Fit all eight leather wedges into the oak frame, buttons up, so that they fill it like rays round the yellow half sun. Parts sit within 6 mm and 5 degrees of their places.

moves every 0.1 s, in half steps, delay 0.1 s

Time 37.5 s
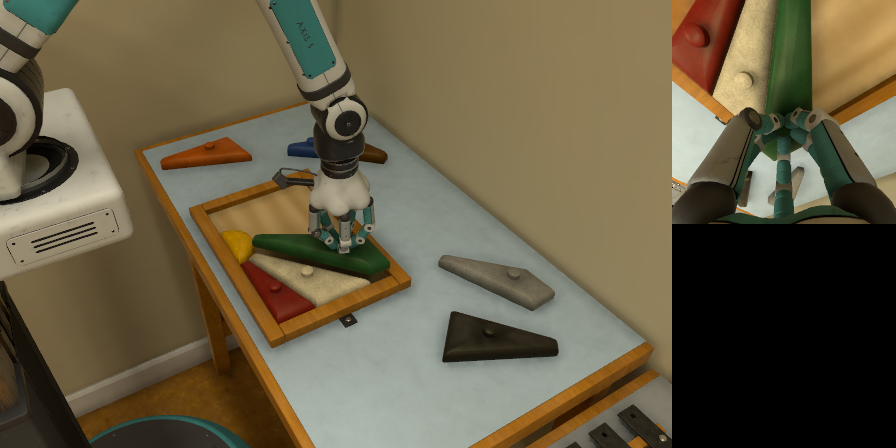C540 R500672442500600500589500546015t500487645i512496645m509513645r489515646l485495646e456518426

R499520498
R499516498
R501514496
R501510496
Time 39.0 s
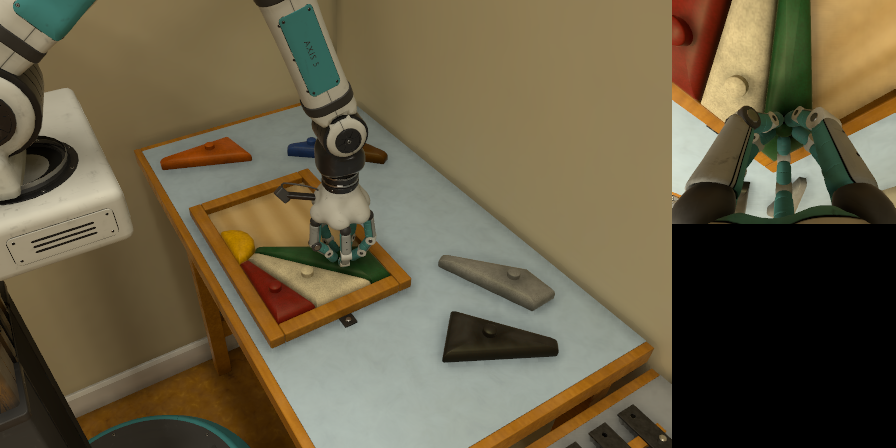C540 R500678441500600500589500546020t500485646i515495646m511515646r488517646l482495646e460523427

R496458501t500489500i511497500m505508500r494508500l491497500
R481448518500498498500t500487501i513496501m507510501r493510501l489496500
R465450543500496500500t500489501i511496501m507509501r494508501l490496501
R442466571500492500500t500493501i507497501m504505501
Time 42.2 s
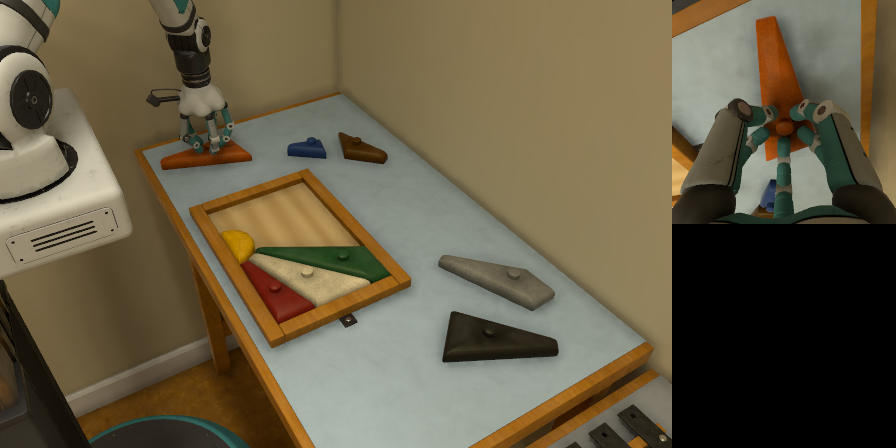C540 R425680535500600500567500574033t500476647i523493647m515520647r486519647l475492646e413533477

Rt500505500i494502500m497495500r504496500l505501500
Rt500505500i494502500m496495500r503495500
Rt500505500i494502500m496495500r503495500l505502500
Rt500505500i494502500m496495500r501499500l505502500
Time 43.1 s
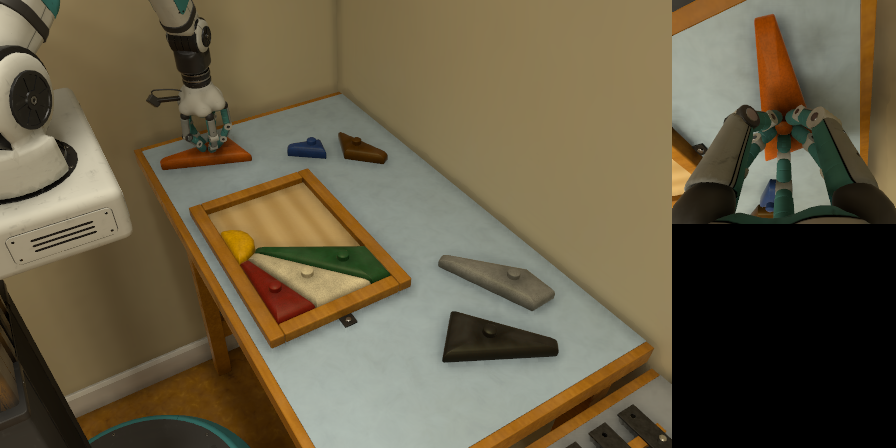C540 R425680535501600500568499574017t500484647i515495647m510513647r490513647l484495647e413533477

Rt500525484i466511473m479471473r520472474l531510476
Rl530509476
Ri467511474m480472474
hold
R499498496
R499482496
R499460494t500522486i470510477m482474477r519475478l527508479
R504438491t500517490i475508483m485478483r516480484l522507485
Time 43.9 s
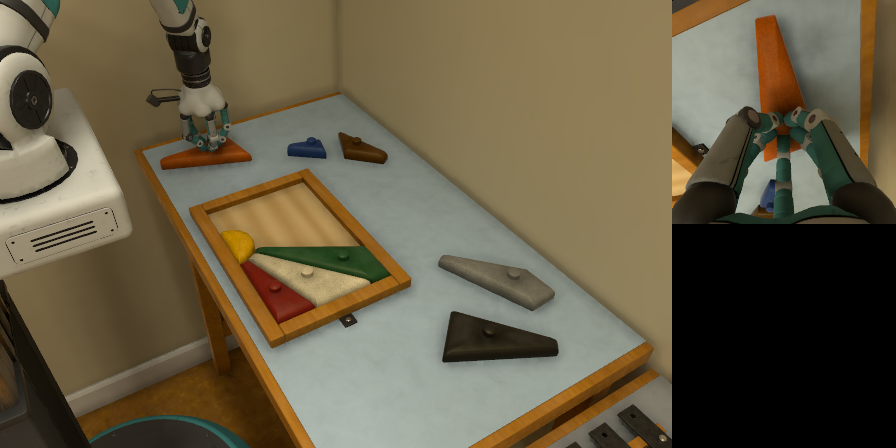C540 R425679534500600500567500574015t500485646i514496647m508512647r490512647l485495646e413533477

R513432478
R536446453500502502500t500520488i472509480m483476480r517477481l525508482
R559468425500506502500t500522486i469510477m482474477r519475478l527509479
R575484409500506500500t500524484i467511474m480471474r521473475l530509477
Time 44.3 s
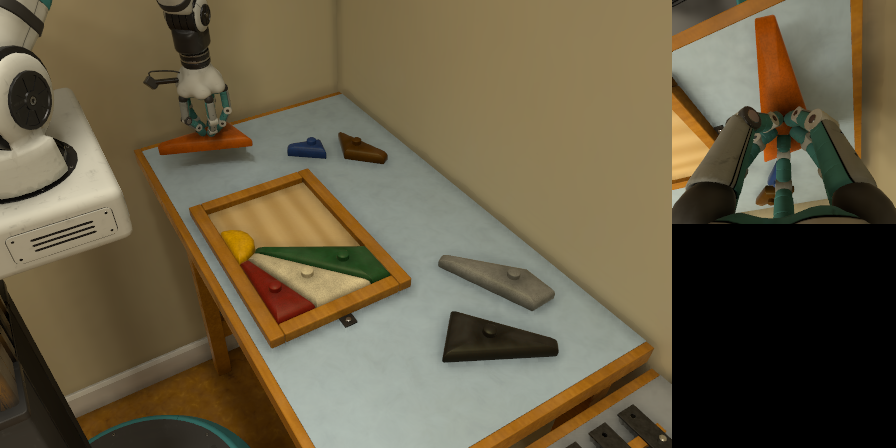C540 R429667530500600500568500573015t500485647i514495647m509512647r490513647l485495646e414523469

R579492401498506500500
R579496399498506500500
R579498399500506500500
R579498399500506498500
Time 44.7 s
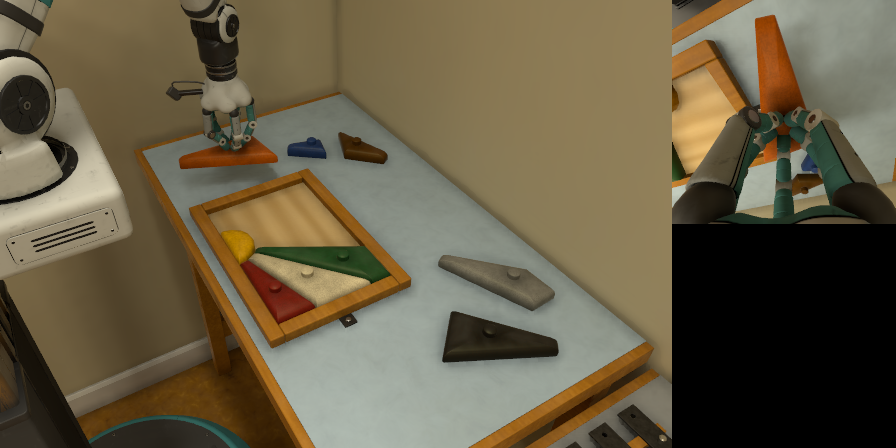C540 R445665510499600500571500570015t500485646i514495647m509512647r490512647l485495646e423517460

R579498397499508498500
R579498397498508500500
R579498399498506500500
R579498399499506498500
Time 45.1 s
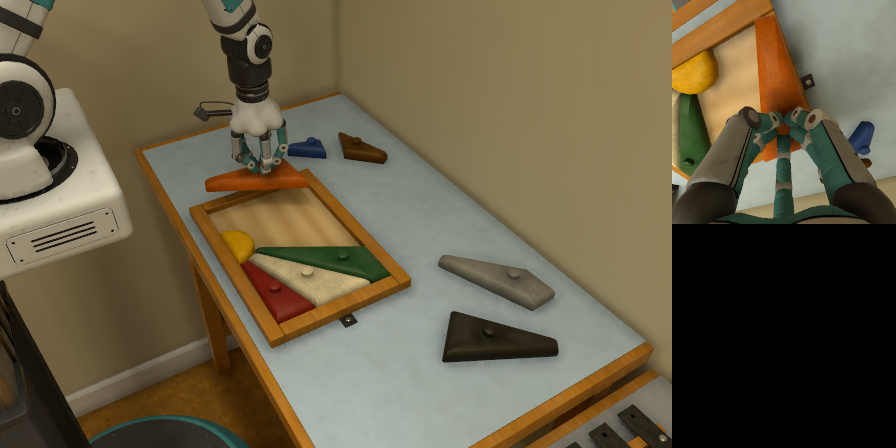C540 R463665489499600500575500566015t500485646i514495647m509512647r490512647l485495646e433513449

R579500399500506498500
R576504405500506500500
R567510415498506500500
R549518440
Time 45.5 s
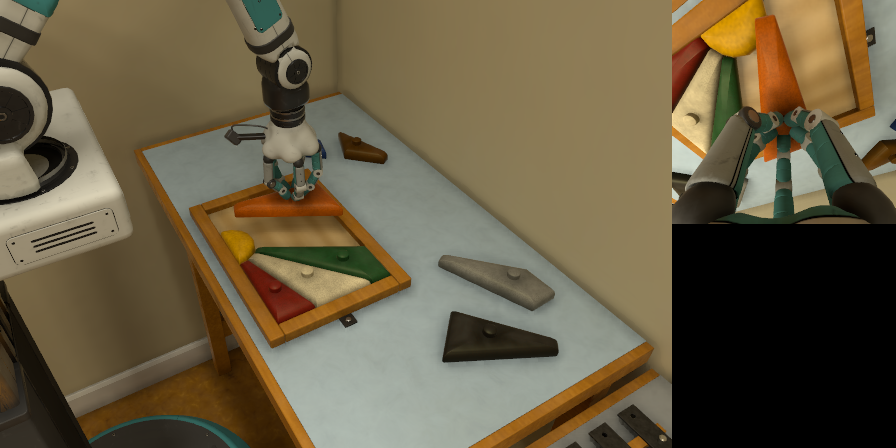C540 R478666471500600501577500564015t500485646i514495647m509512647r490512647l485495646e442513439

R529524464499502498500
R512516484
hold
R500498498
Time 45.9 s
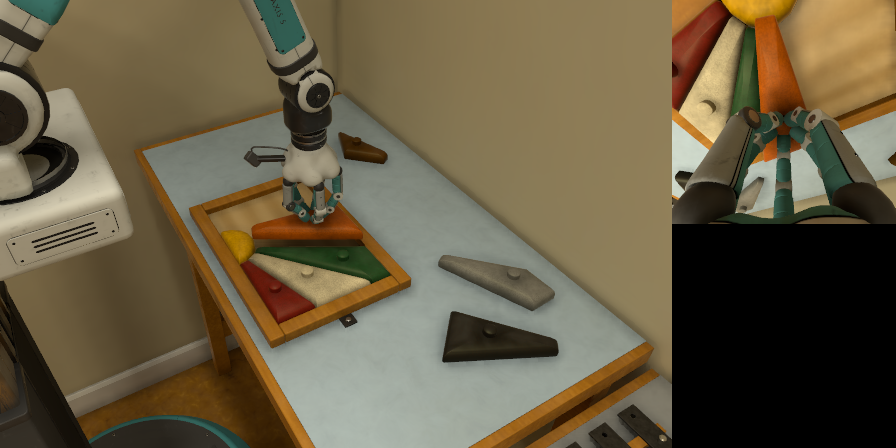C540 R487670460500600500579500561015t500485646i514495647m509512647r490512647l485495646e449516436

hold
hold
Rl530510476
R499500498
R498504500
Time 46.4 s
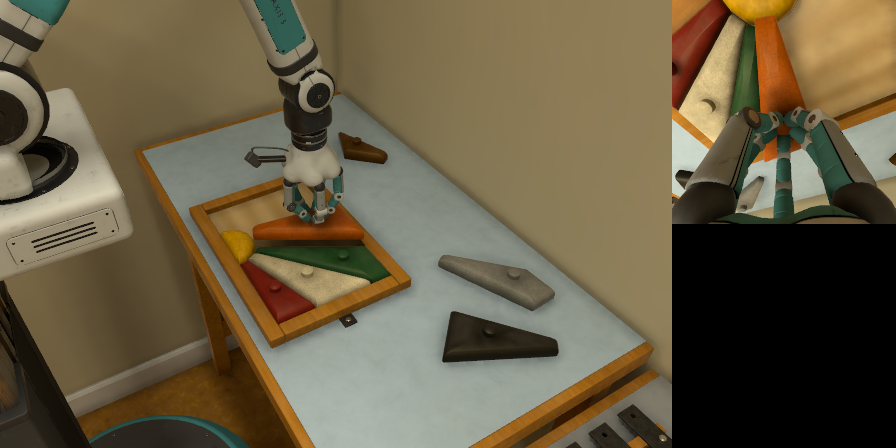C540 R487670460500600500579500562015t500485646i514495647m509512647r490512647l485495646e449516436

R500510500
R500516498
R499520498
R499520498
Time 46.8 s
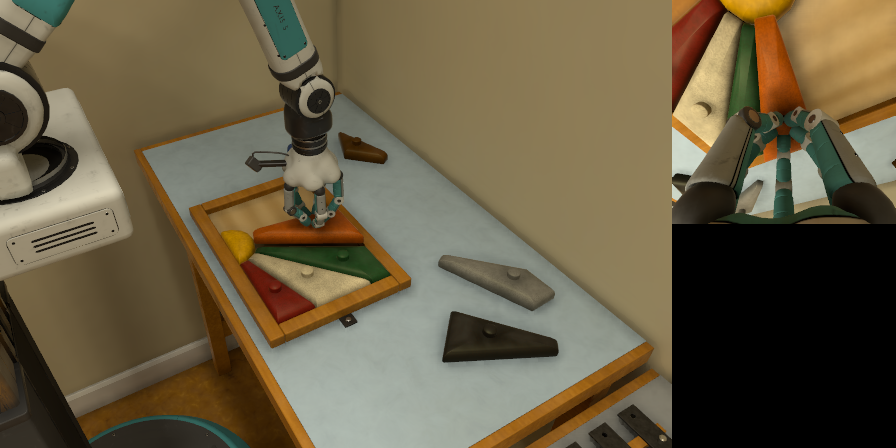C540 R487673460500600500579500562015t500485646i514495647m509512647r490512647l485495646e450518437

R500518498
R501516496
R501512496
R499508498
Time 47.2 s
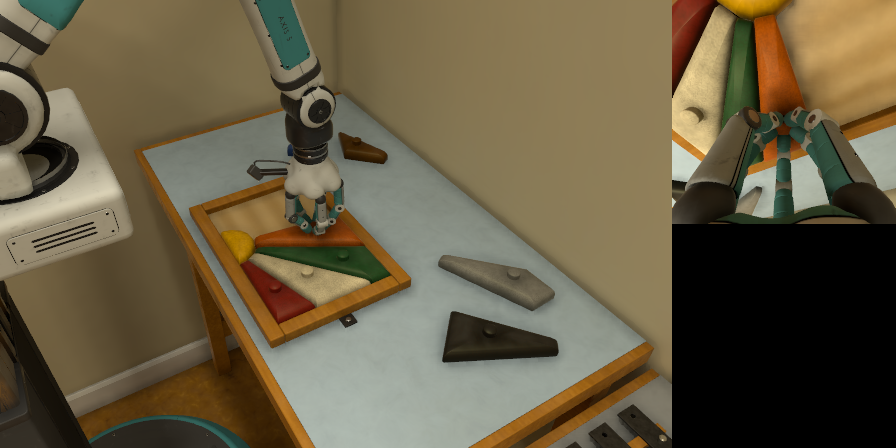C540 R487677460500600500579500562015t500485646i514495647m509512647r490513647l485495646e453521438

R499504498
R499502498
hold
hold
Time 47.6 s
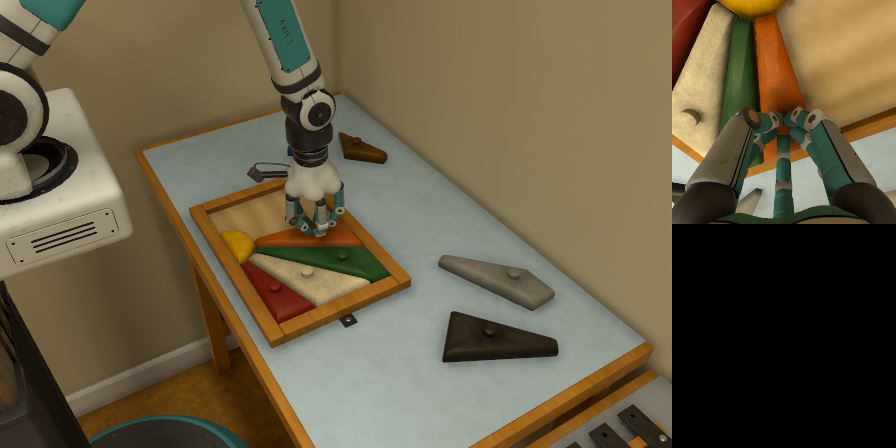C540 R487678460500600500579500561015t500485646i514495647m509512647r490512647l485495646e453522439

Rt500513493i482506489m489484489r511485490l517506490
R499500498t500501500i499500500m500499500r500499500l501500500
Rt500499500i501500500m500501500r500501500l499500500
hold
Rt500500499i500500499m500500499r500500499l500500499
R499498498t500499499i501500499m501501499r500501499l500500499
R499478498t500496499i505499499m503504499r498504499l496499499
R501458494t500491499i510497499m506508499r495507499l491497499
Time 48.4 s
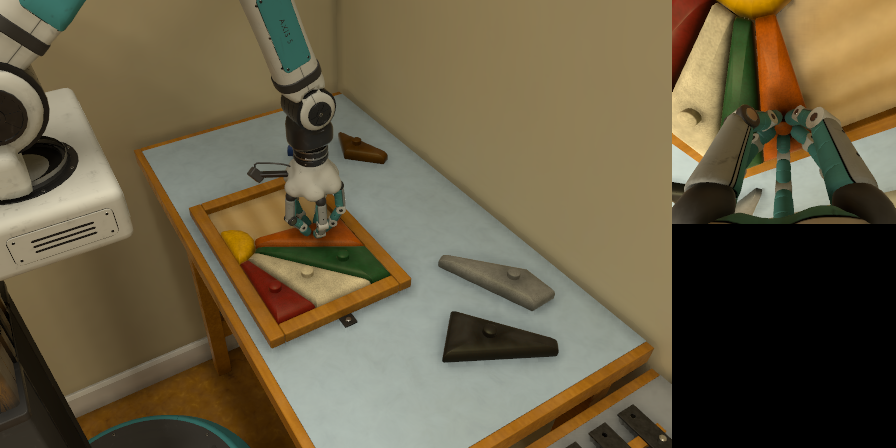C540 R487678460500600500579500562020t500482647i516494647m510514647r489514647l482494646e453522439

R519448480t500490500i511496500m507509500r494509500l489496500
R542452461t500489501i511496501m507509501r494509501l489496501
R570466436t500494501l493498501
R590484421t500497500i504499500m502503500r498503500l497499501
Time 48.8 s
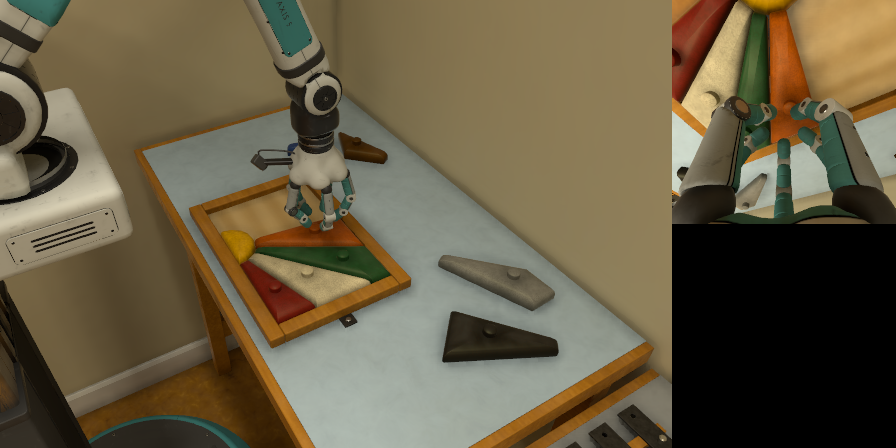C540 R492669456500600500579500562041t500471646i527491646m517523646r483523646l472491646e450516433

R599494412
R599498410
R599498410
R599498410
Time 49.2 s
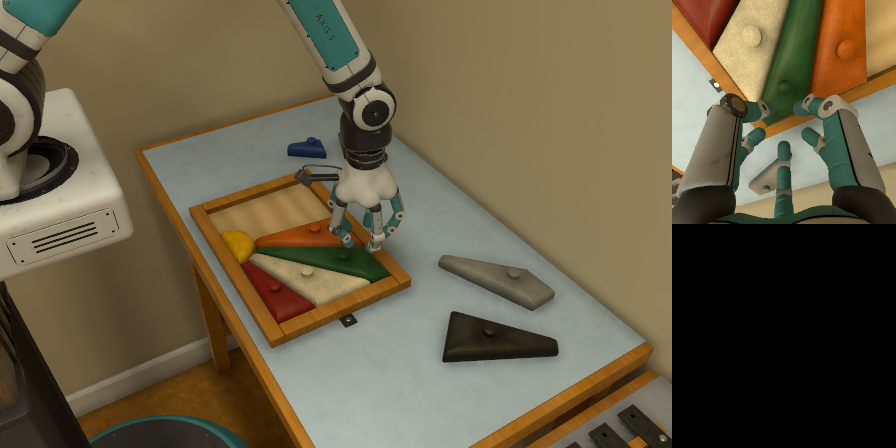C540 R512667439500600500579500562048t500468646i530490647m519526647r481526646l469490647e458519422

R599498410
R599500412
R599500412
R599500412
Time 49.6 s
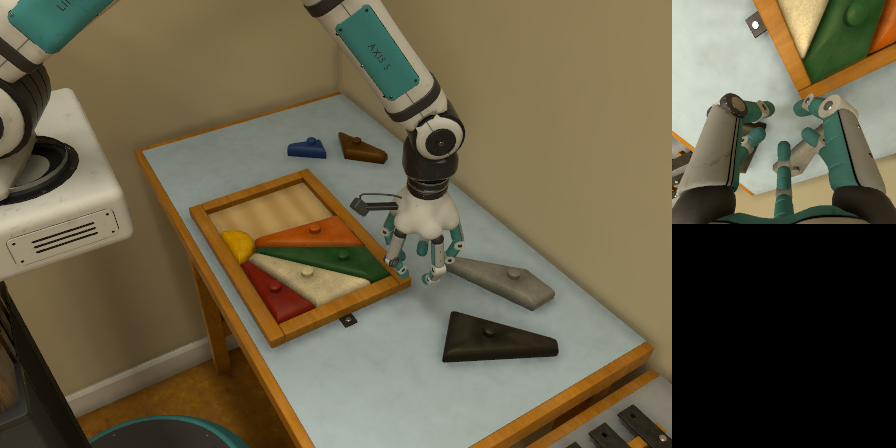C540 R534667420499600500579500562048t500468646i531490647m519526647r481526646l469490647e467527412

R593506417
R581516426
R555528449
R529534474
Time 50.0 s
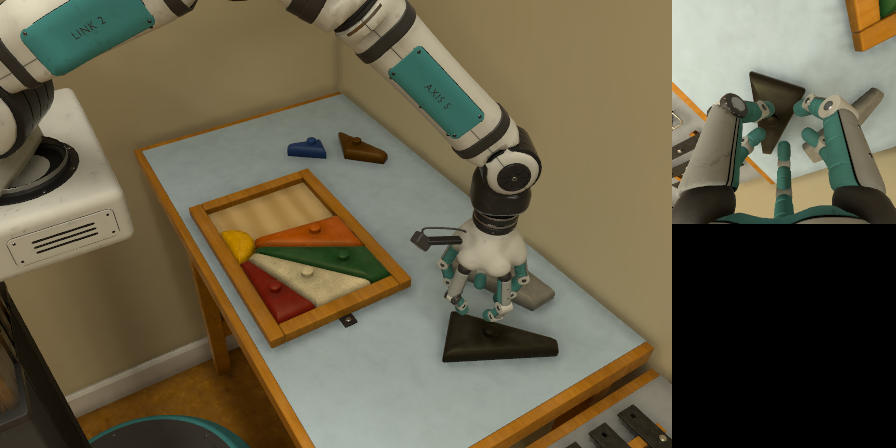C540 R552668405499600500579500562048t500468646i531490647m519526647r481526646l469490647e476540403

R510524492
hold
hold
hold
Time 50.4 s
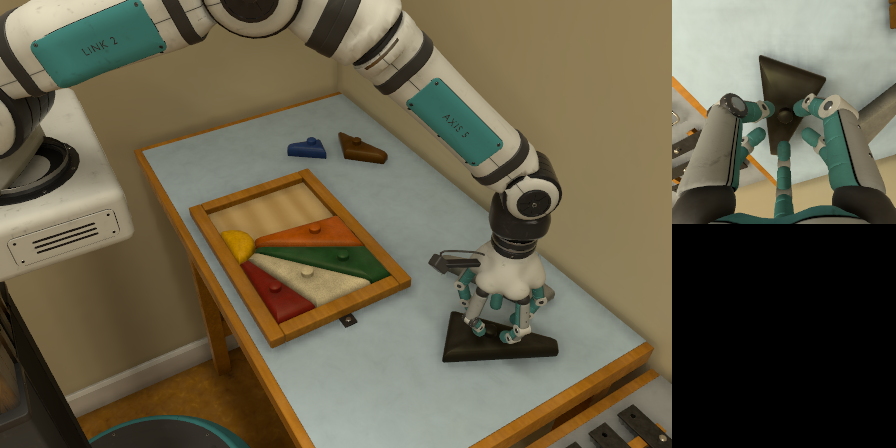C540 R558674399500600500579500562048t500468646i531490647m519526647r481526646l469490647e479547402

hold
hold
R498498501
R497498503
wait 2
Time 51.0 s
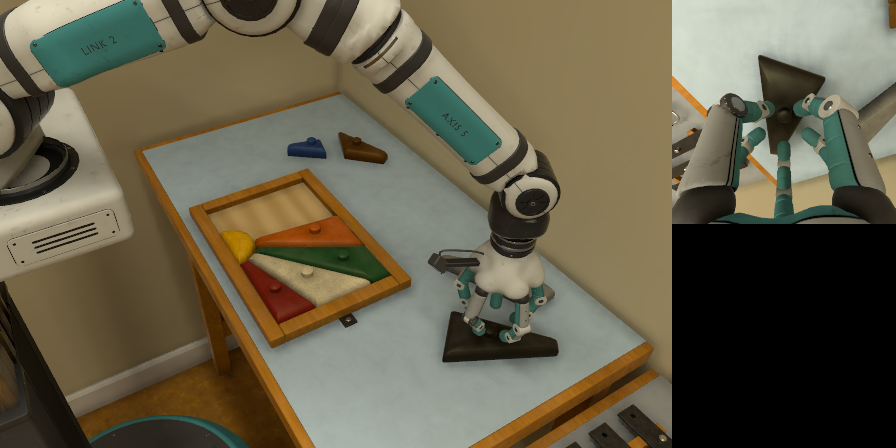C540 R558674400500600500579500561048t500468646i531490647m519526647r481526646l469490647e479547402

hold
R496508499t500503500i497501500m498497500r502497500l504502500
R496518499t500505500i495502500m497496500r503496500l505502500
R496524499m497496500l505502500
R498524500t500505500i495502500m497496500r503496500l506502500
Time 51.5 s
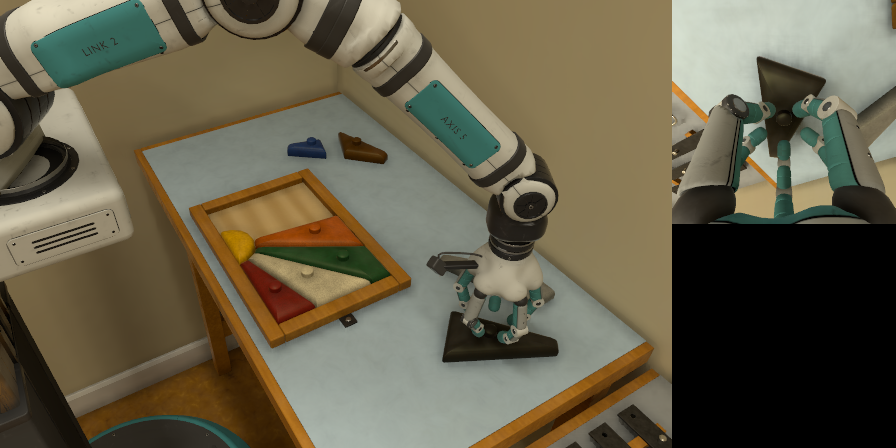C540 R558676400500600500579500561043t500471646i528491647m517524647r483524647l472491647e479548402

R498520500t500505500i495501500m497496500r503496500l506502500
R498510500t500505500i495501500m497496500r503496500l506502500
R498502500t500505500i495502500m497496500r503496500l506502499
Rt500505500i495502500m497496500r503496500l506502499
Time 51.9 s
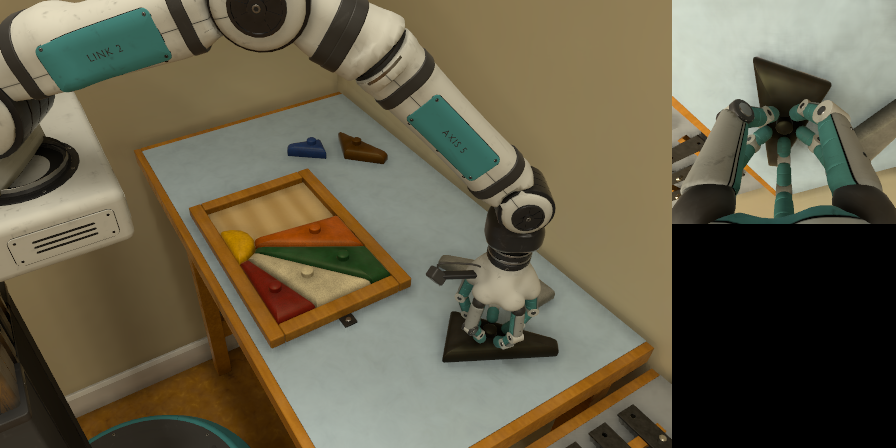C540 R558680400500600500579500561031t500477646i523492647m514519647r486519647l478493647e481551402

Rt500505500i495502500m497496500r503496500l505502500
Rt500505500i495502500m497496500r503496500l505501500
Rt500505500i495502500m497495500r503496500l505501500
Rt500499500i499500500m499499500r503496500l501500500
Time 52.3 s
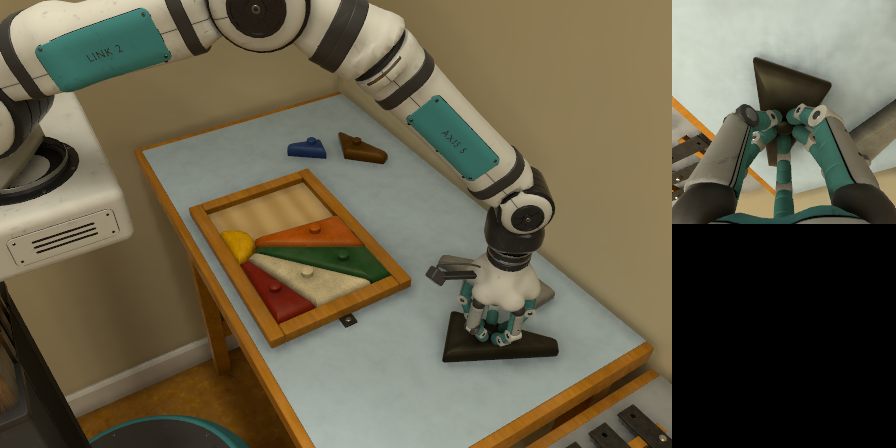C540 R558680400500600500579500561020t500483647i518495647m511515647r489515647l484495647e481551402

Rt500505497i493502496m495494496r504494496l507502496
R498502500t500515491i480506487m488483487r511484488l520506487
Rt500523486i470510478m482475478r517477479l530510478
Rt500524484i468510475m481473475r519475476l532510475
